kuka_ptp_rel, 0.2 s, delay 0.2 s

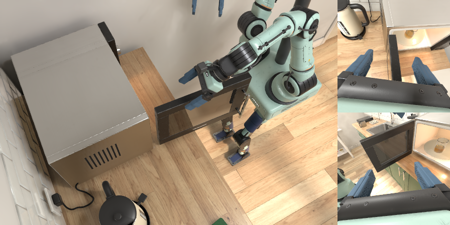R joints 10 -37 -11 124 45 74 85, 220 -189 326, 51 77 -38, 84 -54 3, 94. L joints -86 34 -102 82 41 56 142, 484 120 349, 68 -21 -70, -30 -96 0, 94. Torso joints 329. Camera 787 591 1242, -21 -43 -88, -89 46 -1

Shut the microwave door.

L: PTP_REL {A1 0.92, A2 -0.61, A3 -0.61, A4 3.04, A5 -2.11, A6 1.19, A7 -2.26}
